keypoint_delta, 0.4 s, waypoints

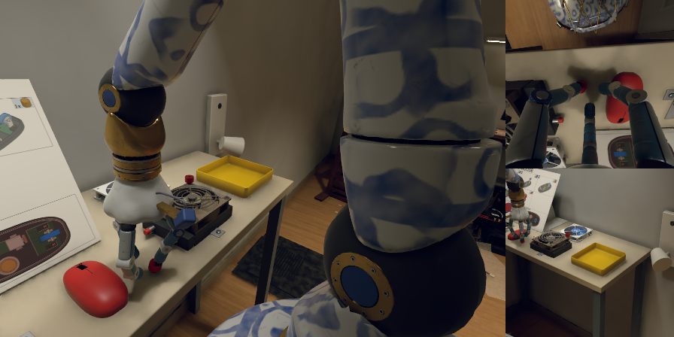R -138 311 331, 0 100 0, -89 0 -46, 32, tips 0 -24 147, 21 12 146, -20 12 146. Base. Camera 342, 4 38 92, 99 -11 0

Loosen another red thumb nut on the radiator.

R497499499500499500500499500t500500500i501500500m500500500 B500500500
